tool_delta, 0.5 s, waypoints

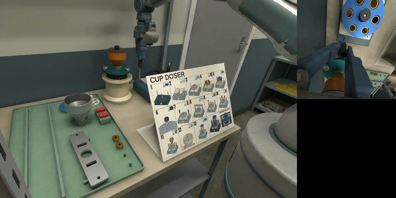R -15 266 891, 0 100 0, 46 0 -89, 21. Base. Camera 483, 4 50 86, 100 -8 0

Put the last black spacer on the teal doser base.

R500499543500500500479 B500500500
